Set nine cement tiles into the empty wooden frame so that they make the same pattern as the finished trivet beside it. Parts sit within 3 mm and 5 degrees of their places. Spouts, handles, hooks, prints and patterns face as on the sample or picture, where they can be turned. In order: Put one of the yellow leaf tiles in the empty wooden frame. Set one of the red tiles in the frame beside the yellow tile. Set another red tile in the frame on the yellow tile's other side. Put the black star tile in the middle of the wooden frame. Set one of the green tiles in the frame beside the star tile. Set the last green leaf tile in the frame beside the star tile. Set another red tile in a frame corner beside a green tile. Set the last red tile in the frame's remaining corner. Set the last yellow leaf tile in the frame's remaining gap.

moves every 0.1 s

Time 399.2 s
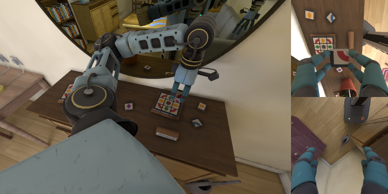C550 R607591208500600500447500585112t519434631i519566631m481566631r481434631e579527137 L531583327500600501466501406042t519529631i519470631m481471631r481529631e467555351 E558550

L424473531501444501500
L423485531501443502500
L423492530501442501500
L422497529502442501500e420491449
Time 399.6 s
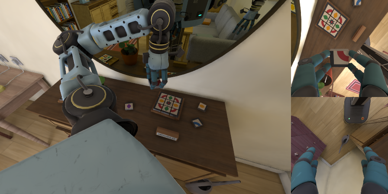C550 R607591208500600500447500585112t519434631i519566631m481566631r481434631e580526137 L507578337498600502529502404042t519529631i519470631m481471631r481529631e440550343 E558550

L422499528502442501500e427486439
L422500527502442501500e434475428
L421499526502442501500e446467422
L421498525503442501500
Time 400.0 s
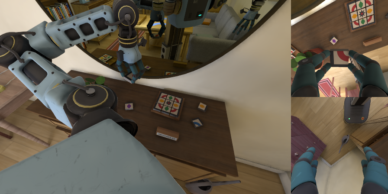C550 R607591208500600500447500585112t519434631i519566631m481566631r481434631e580526137 L482579346497600501581503441042t519529631i519470631m481471631r481529631e417543321 E558550

L421497525504443501500
L420498524504443500500e478495441
L420499524504443500500e485499451
L419499523503442500500e489500458
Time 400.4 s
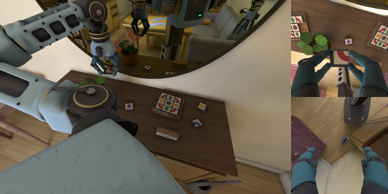C550 R607591208500600500447500585112t519434631i519566631m481566631r481434631e580526138 L457578355497600503600503502042t519529631i519470631m481471631r481529631e408540301 E558550

L419499522503442500500e493498465
L418499521504442500500e494509475
L418500520504442500500e495517486
L418502519504442500500e496521494
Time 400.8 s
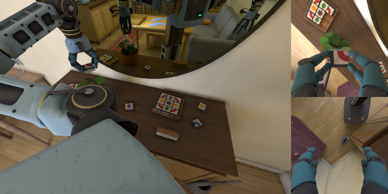C550 R607591208500600500447500585112t519434631i519566631m481566631r481434631e580526138 L431578362496600504579501562042t519529631i519470631m481471631r481529631e406542292 E558550

L419505518503443500500e497517497
L420514517503444500500e499511501
L424525515503446501500e499510500
L435541512503454501500
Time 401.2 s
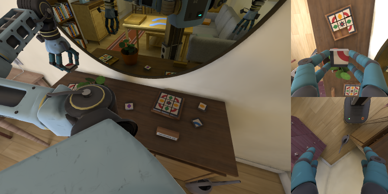C550 R607591208500600500447500585112t519434631i519566631m481566631r481434631e580527138 L406583368495600503528498596042t519529631i519470631m481471631r481529631e406547292 E558550

L448555509503464501500
L466570505502476501500e498524498
L481580502
L492584500501494502500
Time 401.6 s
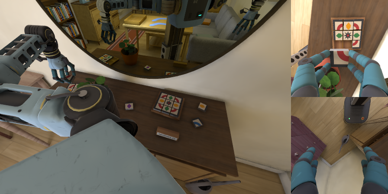C550 R607591208500600500447500585112t519434631i519566631m481566631r481434631e580526138 L395606370494600503502497600042t519529631i519470631m481471631r481529631e405553292 E558550

L497582500
L499573499501499501500
L500561499e502514505
L500544499e502507505
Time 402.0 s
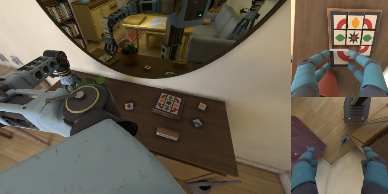C550 R607591208500600500447500585112t519434631i519566631m481566631r481434631e580526138 L395629370494600504500496600042t519529631i519470631m481471631r481529631e406560293 E558550

Re501501500 L500529499e501500505
L500516499
hold
hold
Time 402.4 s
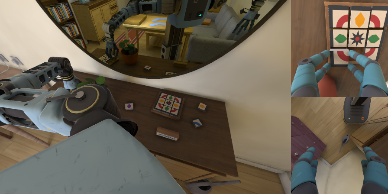C550 R607591208500600500447500585112t519434631i519566631m481566631r481434631e580527137 L394635370493600504500496600042t519529631i519470631m481471631r481529631e406561294 E558550

hold
hold
L500499499
hold
L501499498
L502499498
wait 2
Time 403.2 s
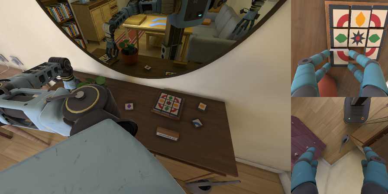C550 R607591208500600500447500585112t519434631i519566631m481566631r481434631e580527137 L395635370493600504501496600042t519529631i519470631m481471631r481529631e406560294 E558550

L500499499
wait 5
L500506499e500496503
L500511500e500494506
Re500500500 L500513500e501492507
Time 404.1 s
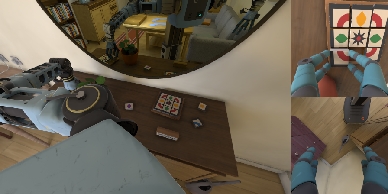C550 R607591208500600500447500585112t519434631i519566631m481566631r481434631e580527138 L395637370493600504500496600042t519529631i519470631m481471631r481529631e406559295 E558550

L500511500e501491505
L500507499e501491504
L500504499e500492504
Re500501500 L501502498e500492503
